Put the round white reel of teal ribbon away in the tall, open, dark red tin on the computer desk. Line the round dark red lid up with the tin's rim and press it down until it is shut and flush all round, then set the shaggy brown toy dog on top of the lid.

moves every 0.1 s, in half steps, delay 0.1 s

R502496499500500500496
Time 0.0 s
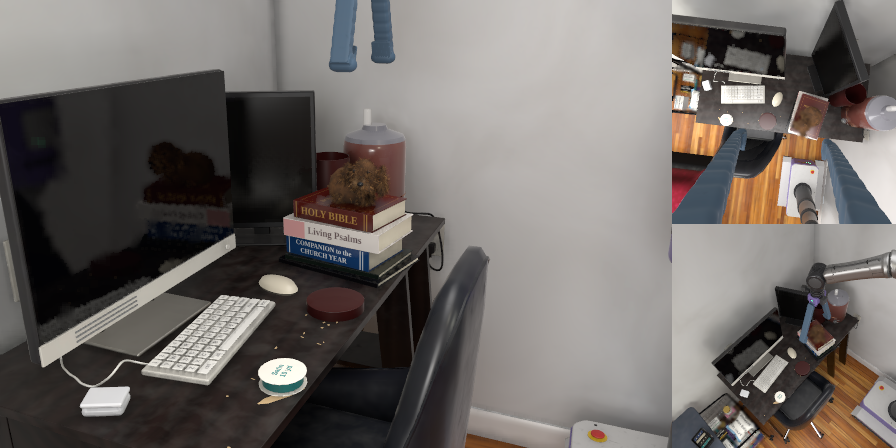C519 R514523546500600500538500593190e617381548

R499506488501502502500
R493522470505504506489
R485542449507508510500
R480556433510510513491
R474568422512512516500
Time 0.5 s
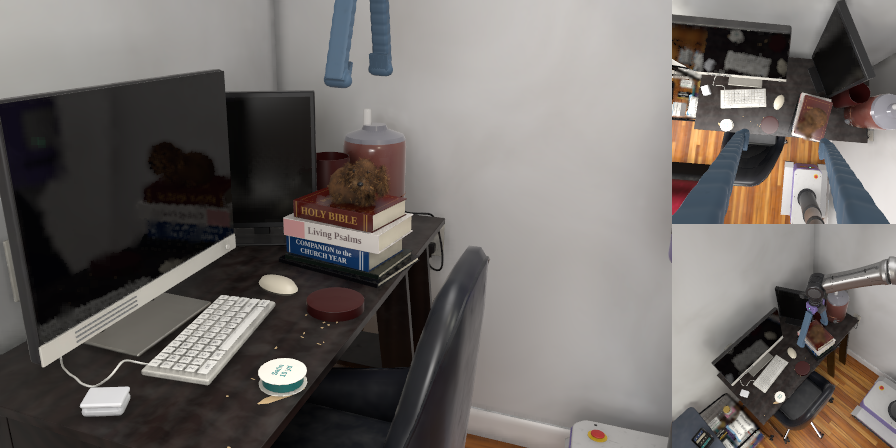C519 R512528540497600503541498591178e616382543

R472570416513512518492
R474570415512512519500
R474572415512512519491
R474572415512512519500
R474574415512512519491
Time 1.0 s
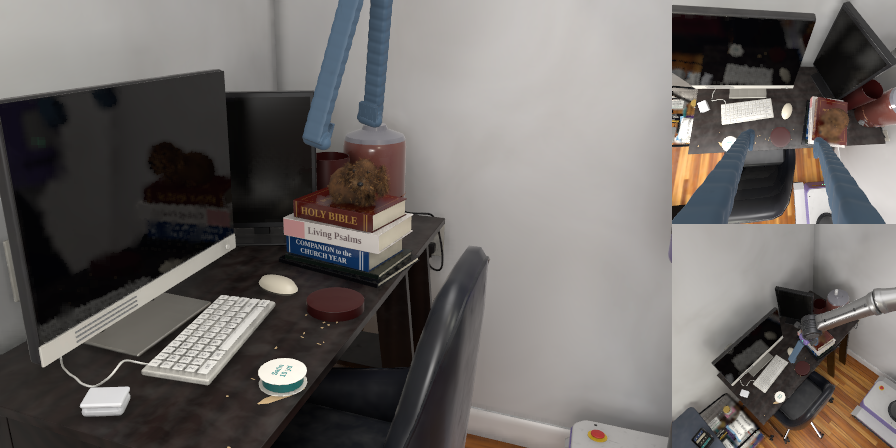C519 R504551516482597518553494584152e611388524

R474572415510512520500
R472572416510512520492
R472572416512512519500
R471572414512512519491
R472572416512512519500
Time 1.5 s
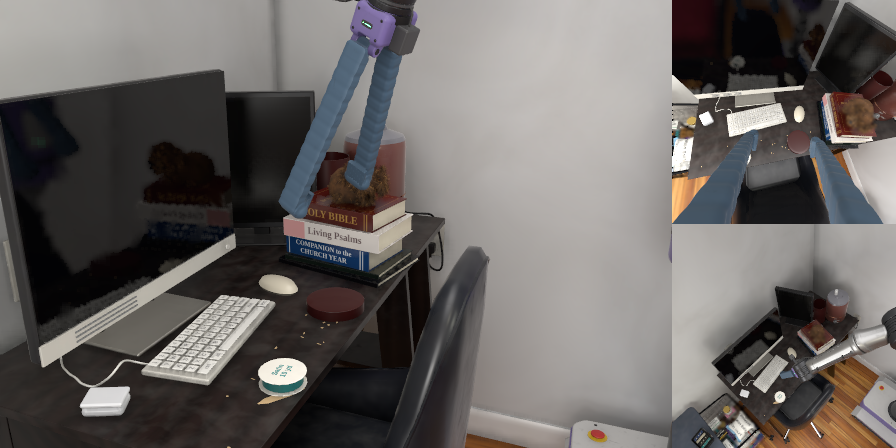C519 R496572492470590533564493576130e603406499

R473570418511512522491
R473570418510510520500
R474566422512508519500
R476560431510508517491
R478558437509508518500
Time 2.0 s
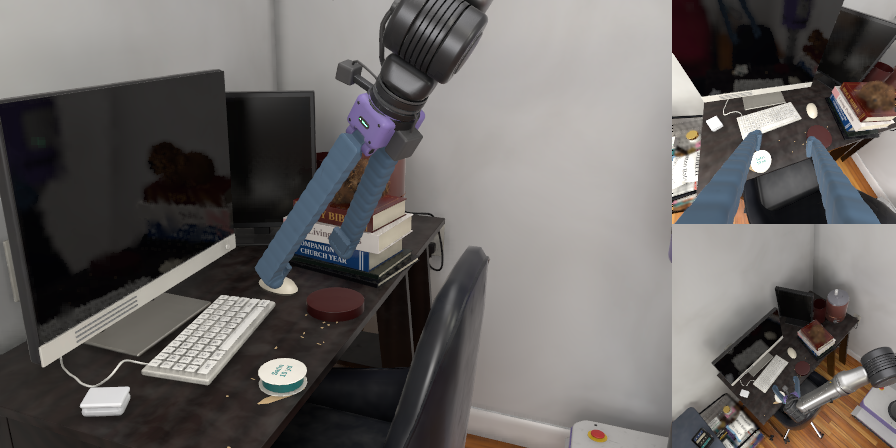C519 R489592469462580547574495568112e598436473

R481556444509508518500
R481562452508508514496
R479572458506504511500
R481570474504500509500
R487556490
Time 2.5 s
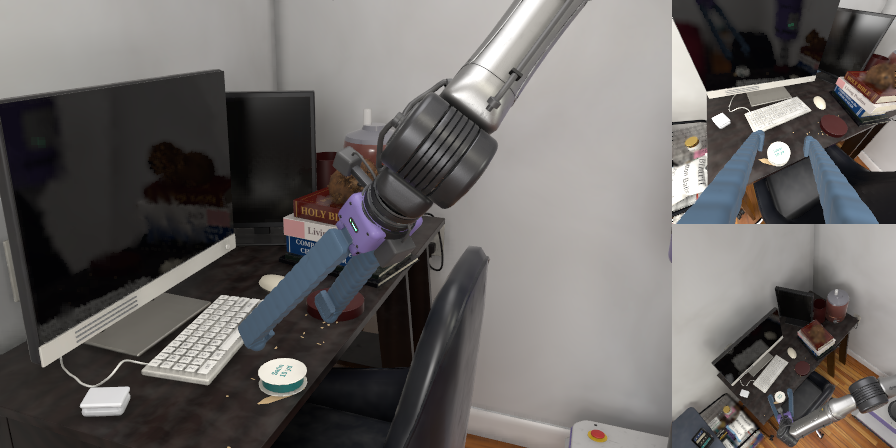C519 R484611456459572556579498561104e596471457

R493536498
R498514504
hold
R502494499498500501500
R500496500
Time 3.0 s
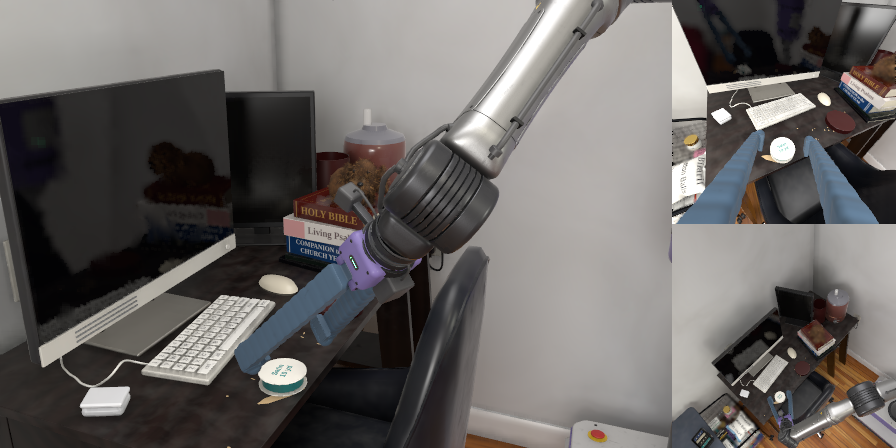C519 R483618455456570556579500562104e596481456

R500498500
R498504504
R491518512
R486534518
R484542519
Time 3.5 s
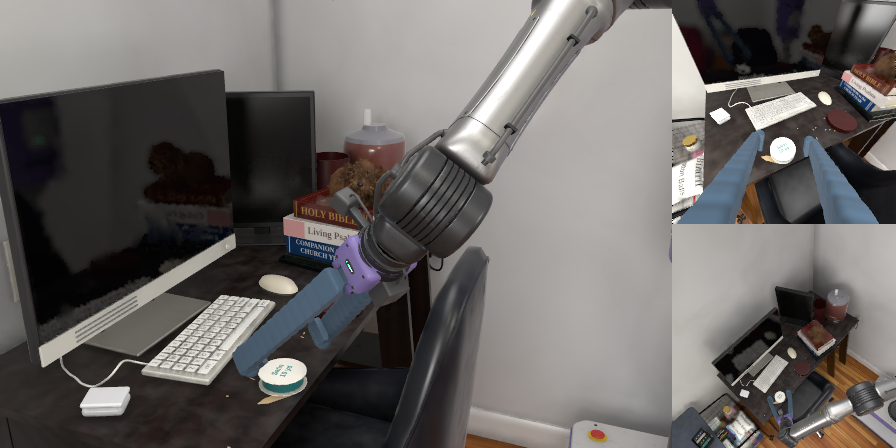C519 R481621457457571556579500561104e595483456

R486538515
R493534508
R500526503
R500514500
R500504500500498500465
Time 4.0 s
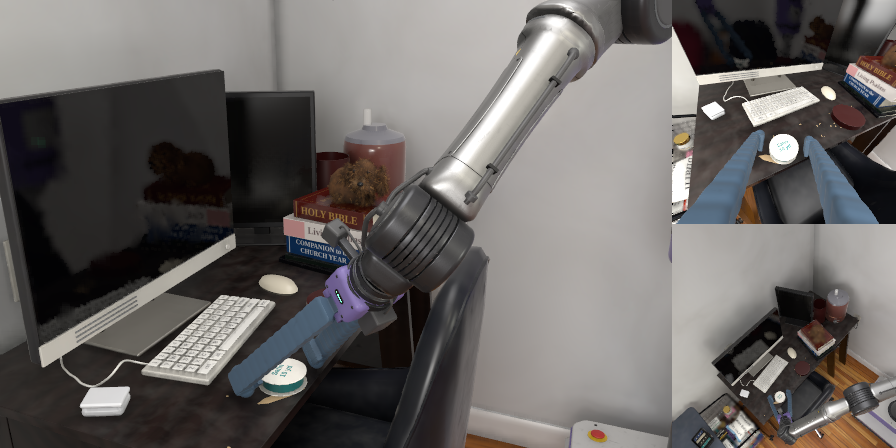C519 R479630460457571556579500561104e593494458

hold
R502498499
hold
R503488500502496496500
R502464503509486488500
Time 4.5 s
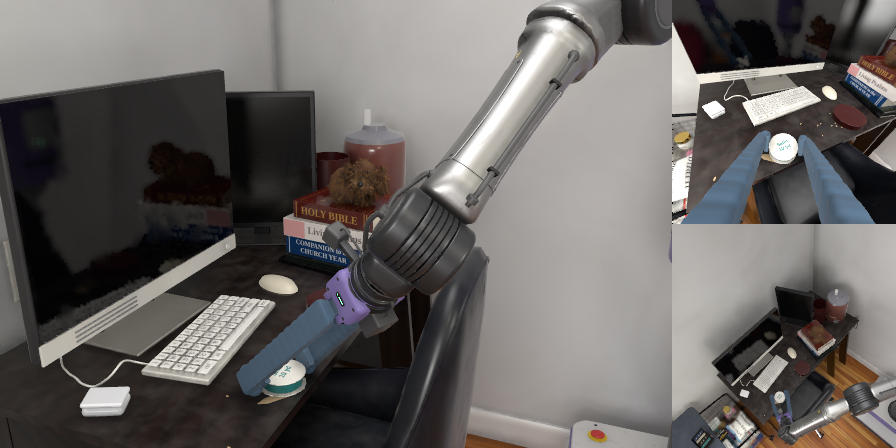C519 R479631460456571556578499562073e593494458

R503444508518474477495
R505436514525462466500
R507444520530456460500
R508460521534452455500
R507474520534448452500
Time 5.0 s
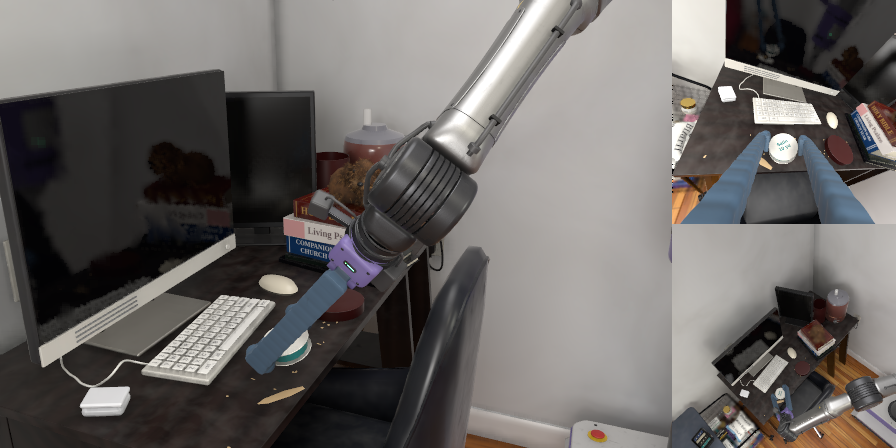C519 R480619463457571556554471579073e593480459

R506482521534446452500
R508482524534446452500
R509488526536446451500
R510490527536446451500
R508492527535446449500
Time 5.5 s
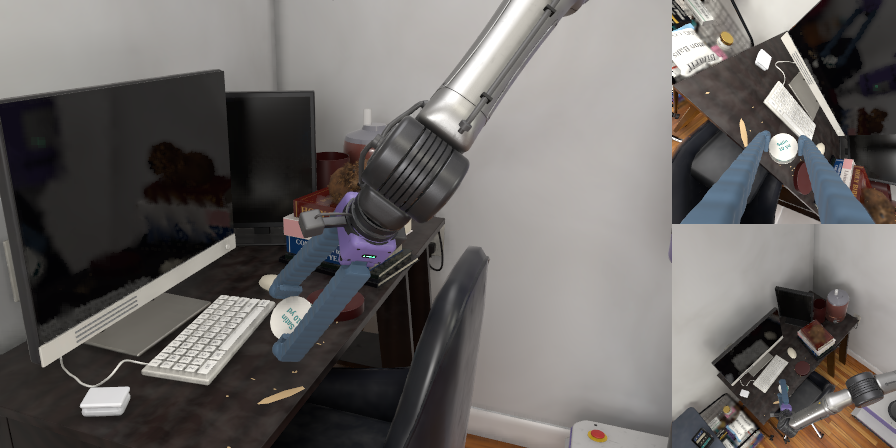C519 R482614470461571558483432571073e592474462

R508494524532446449500
R509502526532446449500
R509504526532444449500
R509508526532444449500
R508510524530444450500
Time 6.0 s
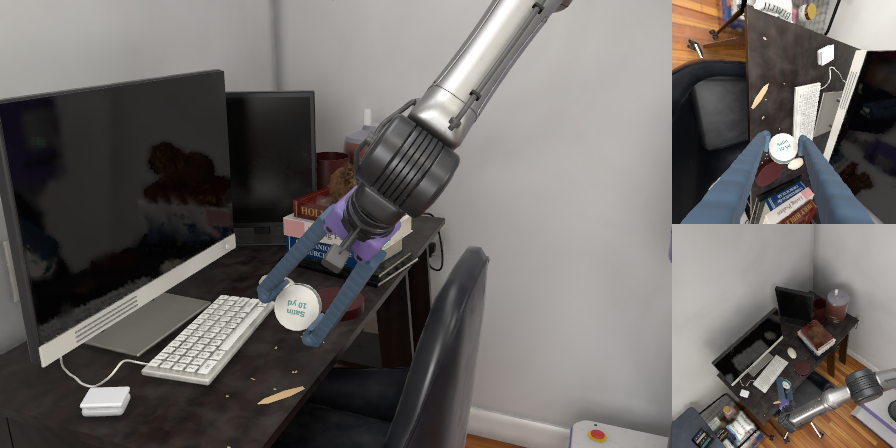C519 R484615477464571560423440524073e590472464

R507514522530446450500
R508518521531446447500
R507526520529446448500
R505534516525452456500
R506540511519460466500
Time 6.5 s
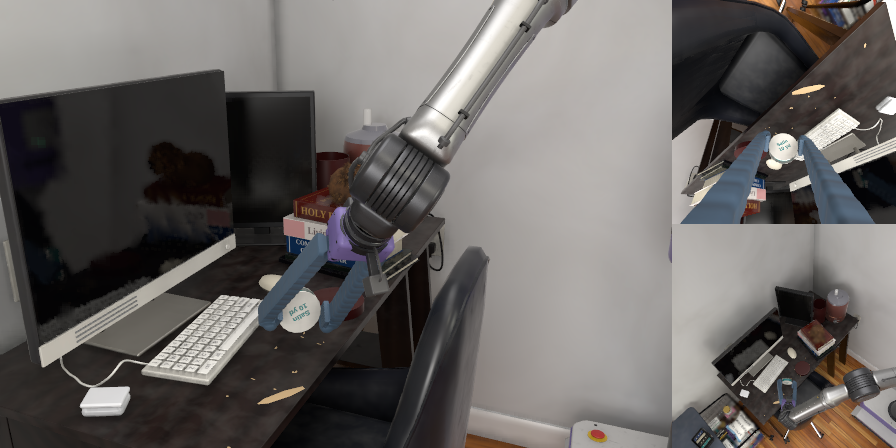C519 R485621483467571562407485467073e588476466

R504538505513476480500
R500526500
R502514499500498500500
hold
R502498499497500500500
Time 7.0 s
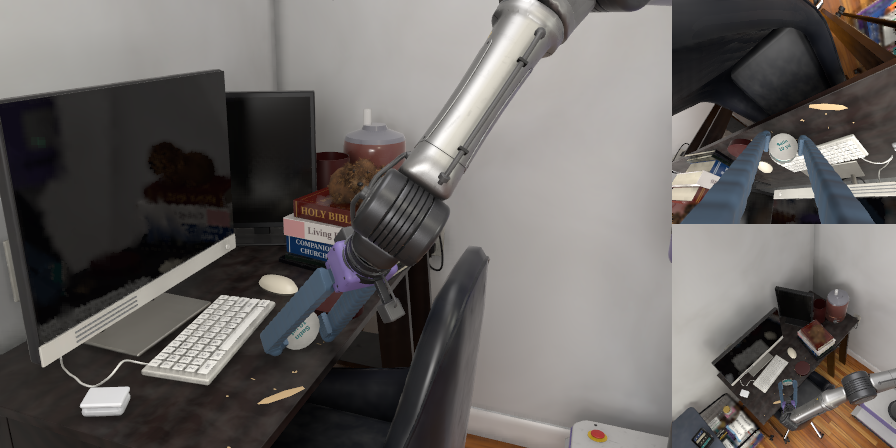C519 R486629484466570563412500453073e588484466

hold
R500498500500500500531
hold
R503498500500500500500
hold
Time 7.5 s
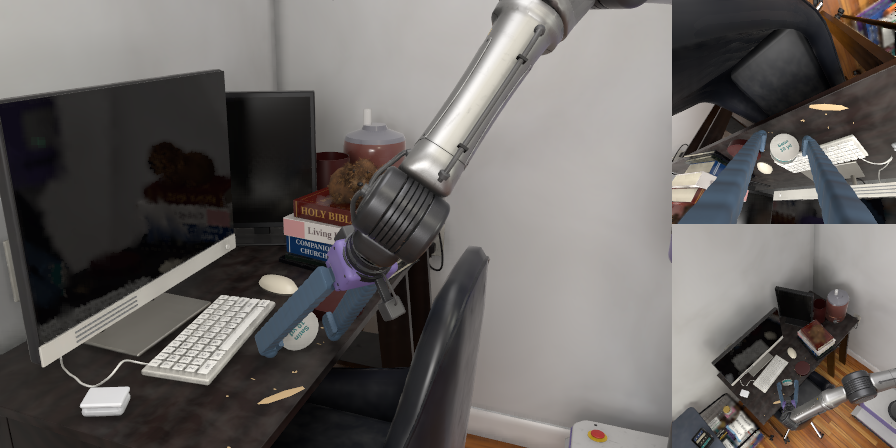C519 R486629484466571562412500453094e587483466

R500494500498502501500
R500492500490520503500
R500490503478540507500
R499490506470552507500
R501488504467556510500
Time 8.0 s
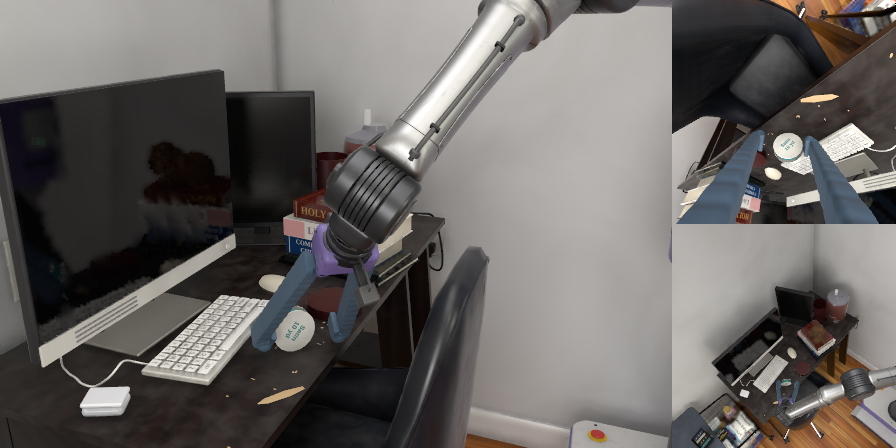C519 R485628484476576560404492472104e585484469

R501488502466558511500
R501486502466558511500
R500486503467558510500
R498486504467558510500
R500490503464558509500
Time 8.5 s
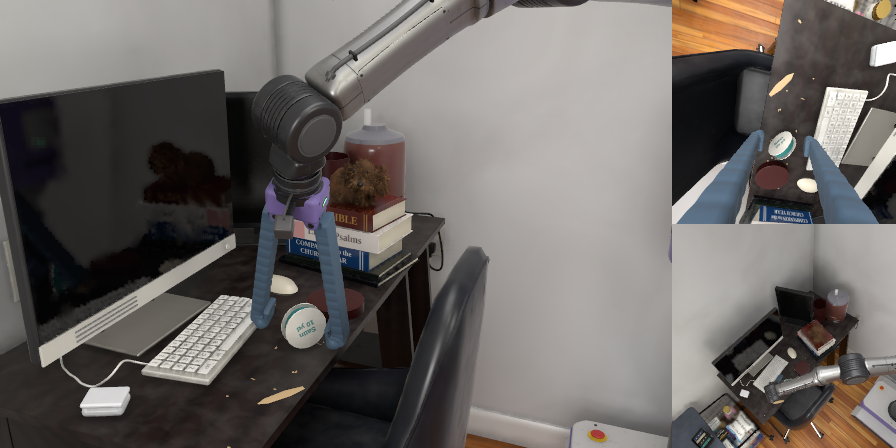C519 R485625485497591541406483531104e577482484

R500488503464558509482
R500488503464558509500
R500490503464558509460
R500490503469552508468
R500490503473542508500
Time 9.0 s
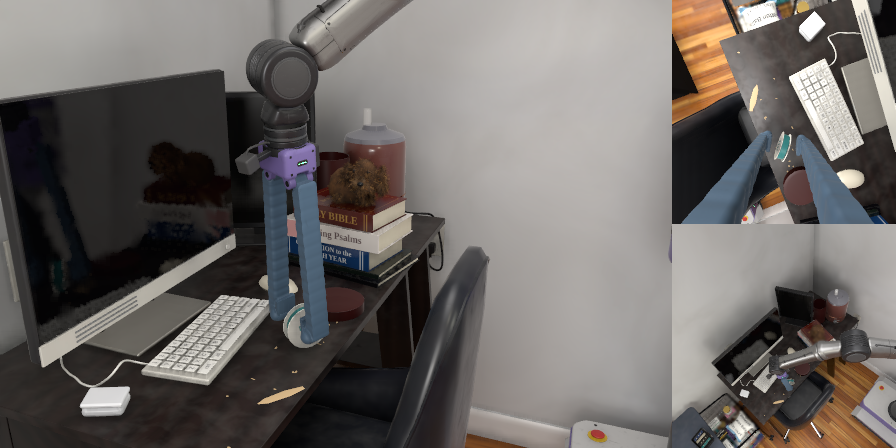C519 R485624486502600510440493579058e572464503

R500494500484526505500
R501494502
hold
hold
hold
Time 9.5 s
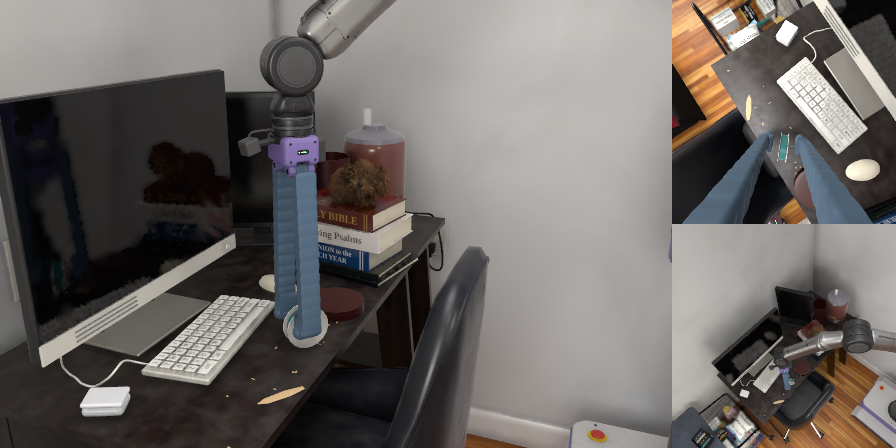C519 R484623486499600500453500588056e571456511

hold
R504496499
R504494499
R503494498
hold
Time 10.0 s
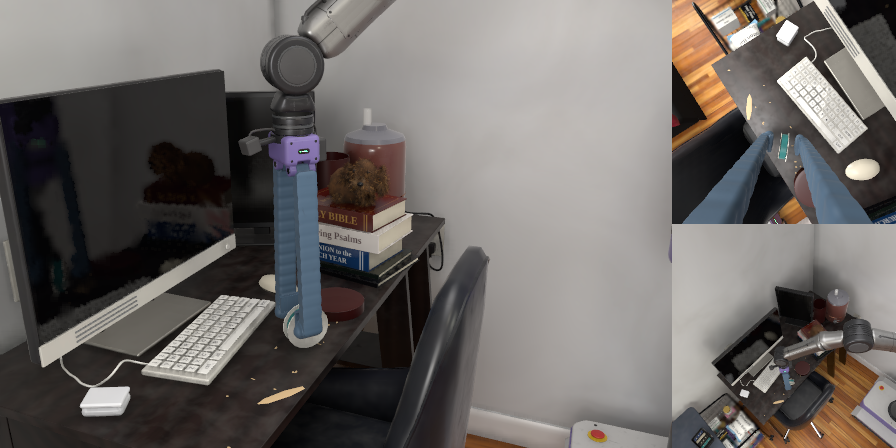C519 R485623486500600500453500588056e571455511

hold
R514496505500500500484
R523496510500500500460
R516496508500500500460
R507496502500500500479
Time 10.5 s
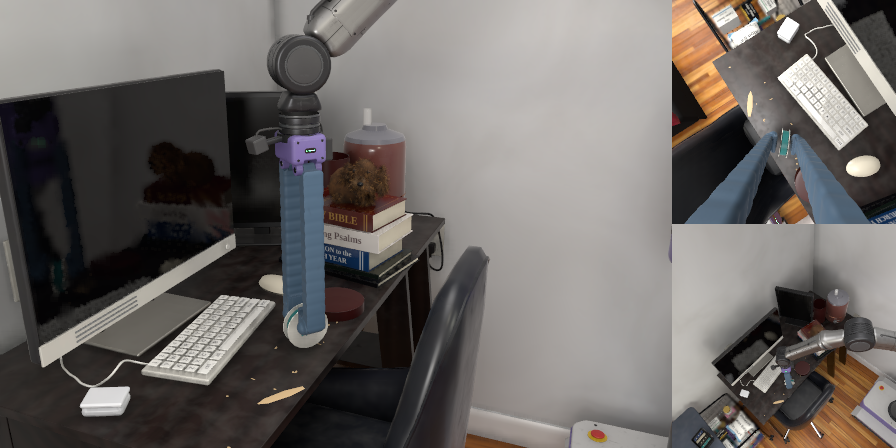C519 R488623487499600500453500588023e572453511

hold
R502494499
R502472499500500500493
R501444504
R504416519
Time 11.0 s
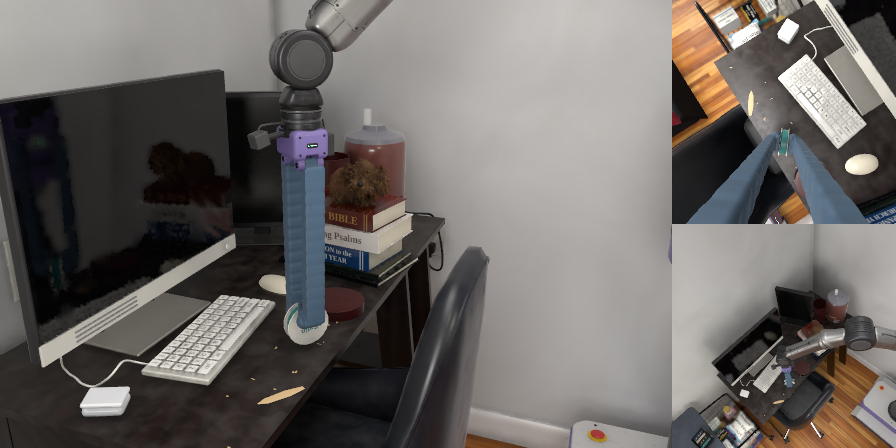C519 R488619487499600500453500588020e573450512

R505402536500498497500
R507404562500494497500
R508416584500492497500
R507424597500492497500
R508428601503492498500
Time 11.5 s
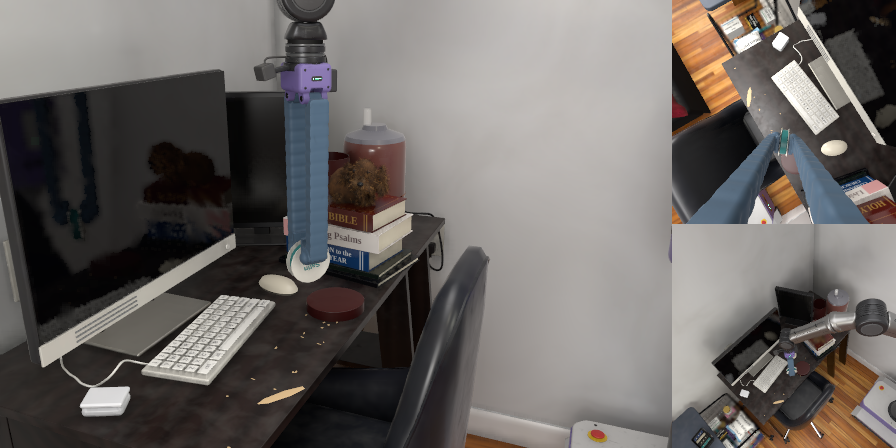C519 R489596503499600499449500586020e578431521

R509434603503490498500
R509432603503490498500
R509432603502492499500
R508434601502492499500
R508432601503490498500
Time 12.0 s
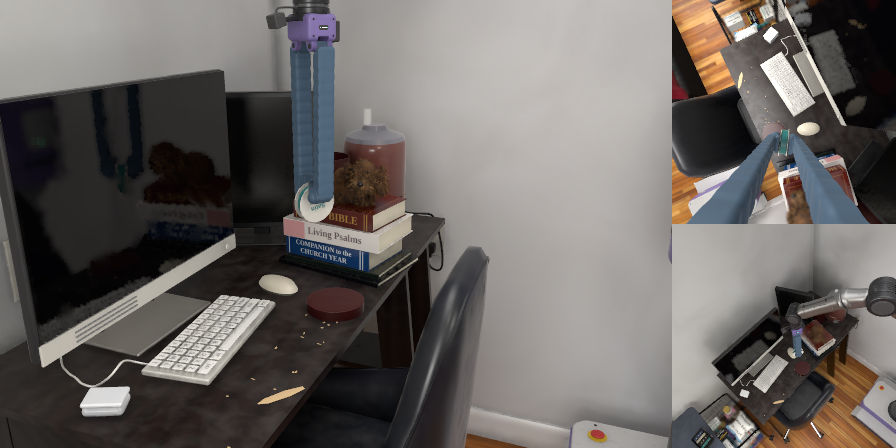C519 R490579529499600499443501582020e584417539

R508432604504490499500
R509434606503492500500
R511436604502492499500
R516444605502492499500
R520454607503492498500
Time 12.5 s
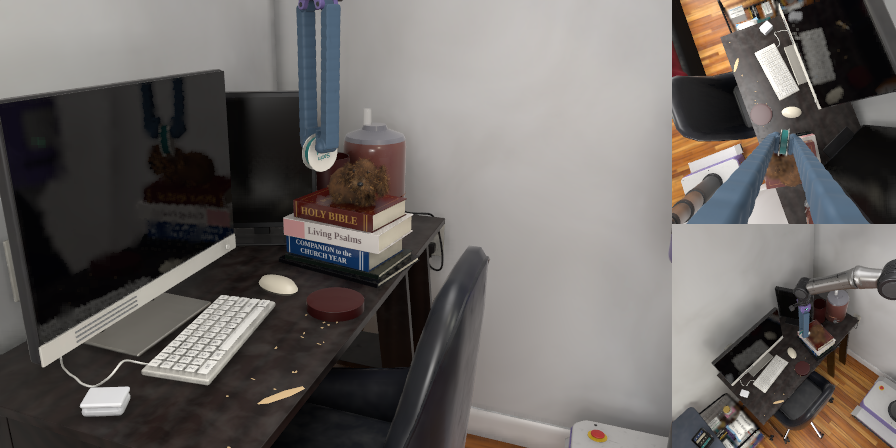C519 R492560560499600498435501576020e590408554

R527462612504492499500
R532474613
R538486614
R544498612502500499500
R545508611
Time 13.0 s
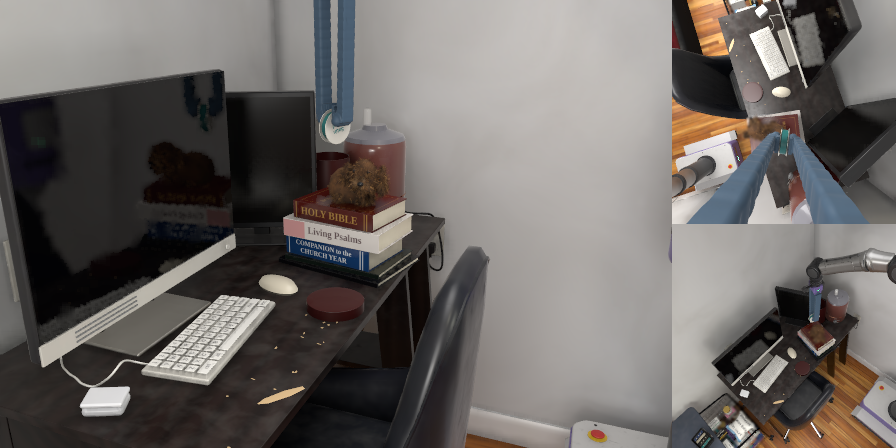C519 R500554592499600499432500573020e597402570

R547514610
R544516609
R537518610
R514524609
R483532605
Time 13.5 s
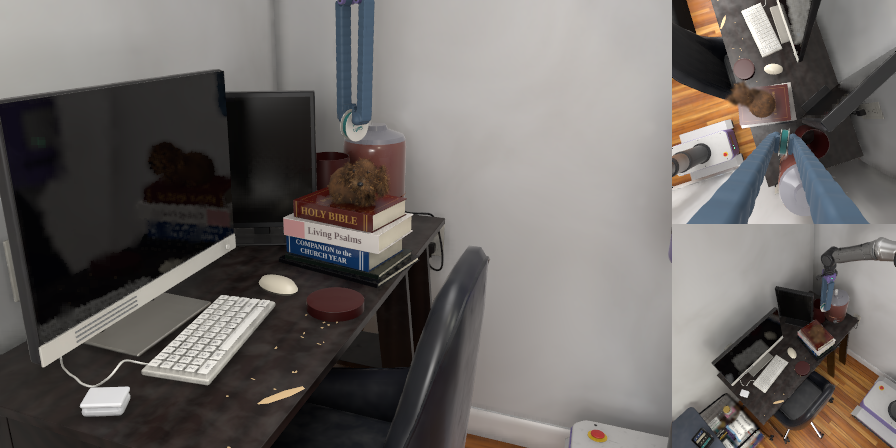C519 R511559622500600499432501573020e601403587

R454536589
R437532569
R443522547
R459512528
R480502513
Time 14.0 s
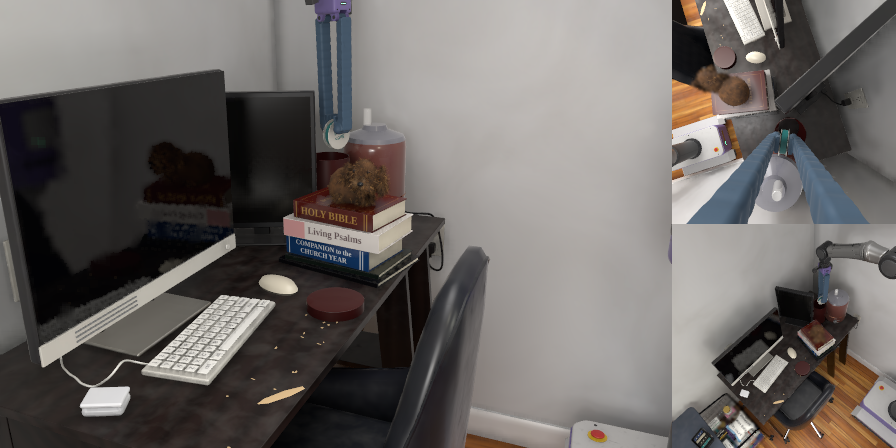C519 R498568642502600499432502573020e591425601

hold
hold
hold
R496516495
R491534494
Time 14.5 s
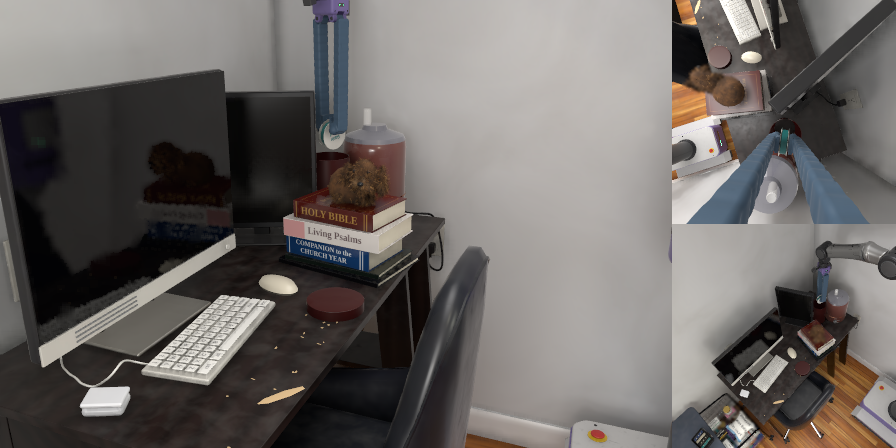C519 R496569643500600500432500573020e590426601

R492544496
R495544496
R499544498
R499546498
R502554499
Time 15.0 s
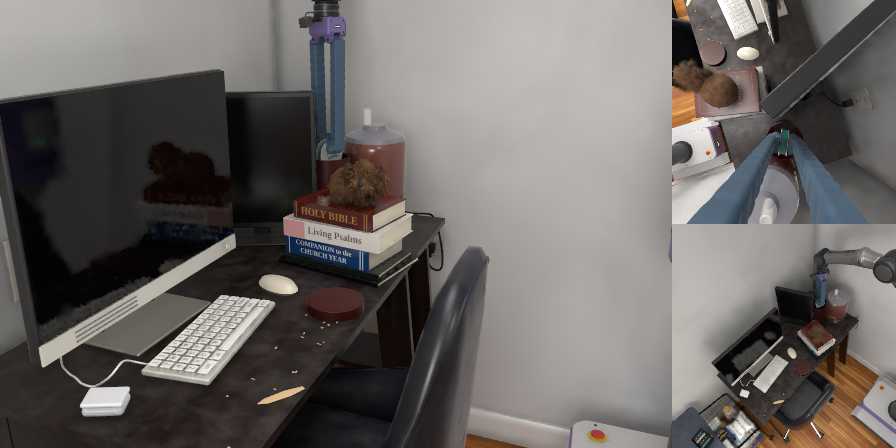C519 R494582642500600500432500573020e586434602

R502558499
R502568499
R500578500
R500584500
R502582499
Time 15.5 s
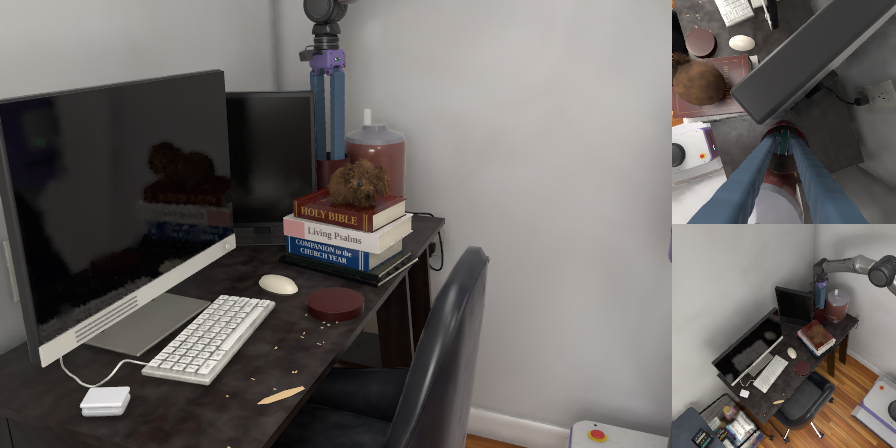C519 R494602642501600499432501573020e582444604

R502572499
R500558500
R500546500
R502532499
R502518499
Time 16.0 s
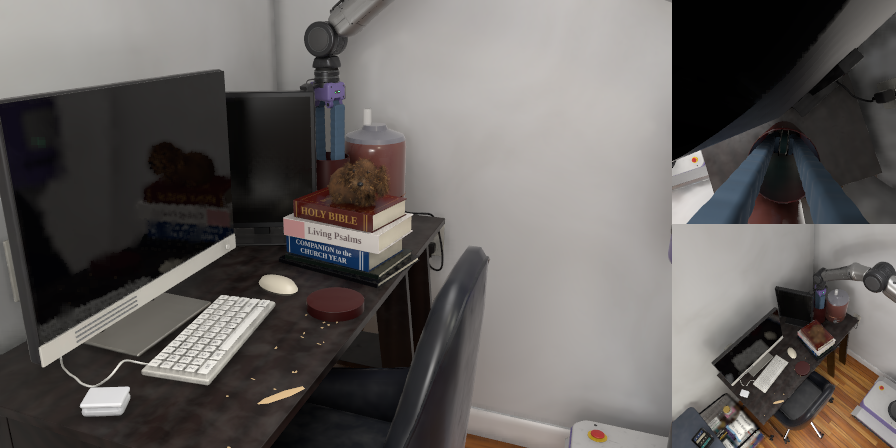C519 R494620642501600500432501573020e578456605

R500506500501500502510
R503500500500500500505
R503500500500500500500
hold
R502492499
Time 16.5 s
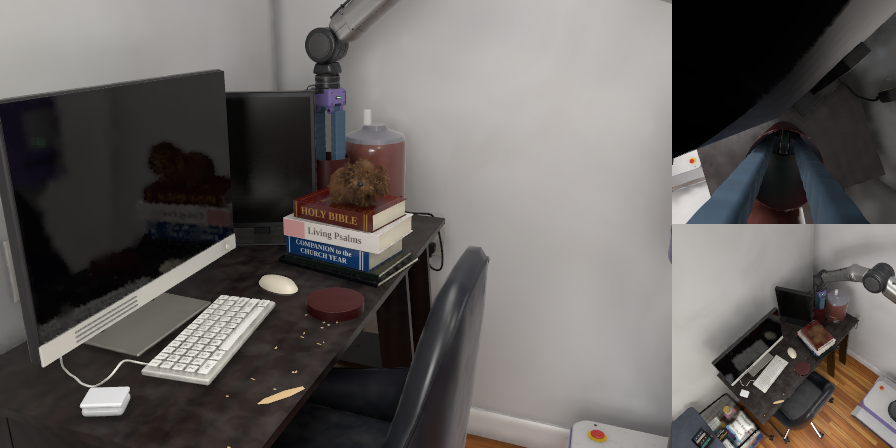C519 R494622643500600500432500573025e578458606

R502474499
R502452499
R502424499
R503410498
R502402499
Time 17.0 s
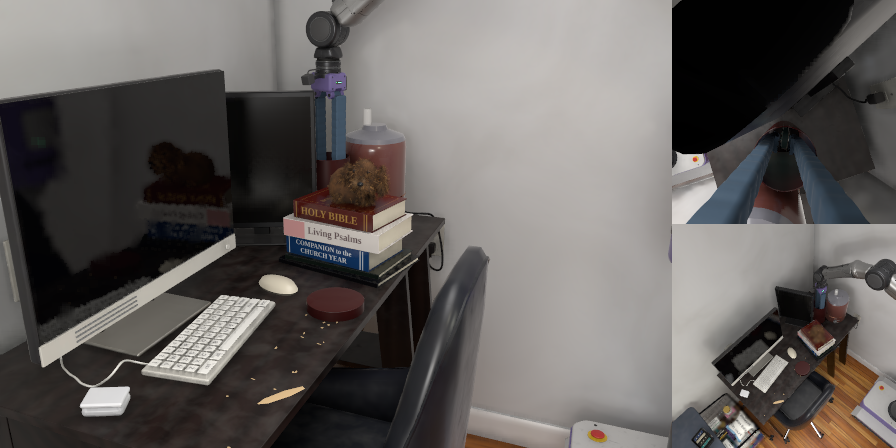C519 R494610642499600500432499573025e580451605

R503402500
R503402500
R503402500
R504406499
R504412499
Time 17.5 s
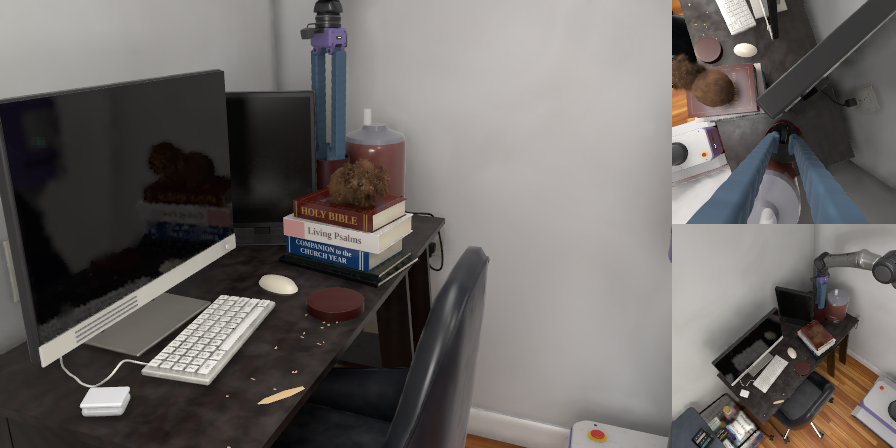C519 R494584643499600500432499573025e585435602

R503432500
R504450502499500498540
R504466502499500498540
R504472502500500500540
R506480501500500500540
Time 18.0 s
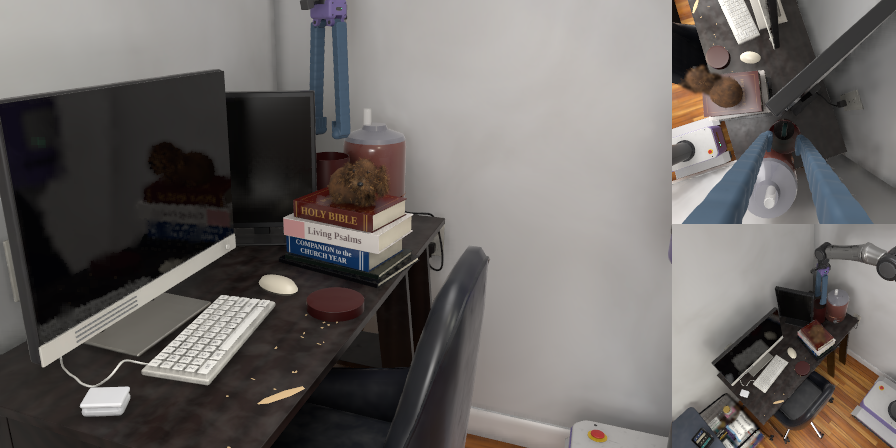C519 R495570643500600500432500573073e589428601

R503490500500500500540
R501498502500500500536
R502498499
R506494495
R522492486
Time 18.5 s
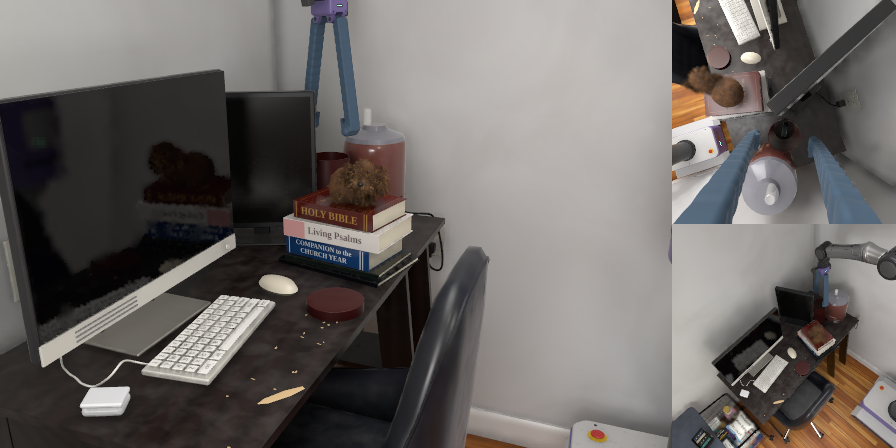C519 R495569643500600500432500573126e589427601

R544490472500500500505
R569484456
R584480442500500500505
R588482427
R577484415
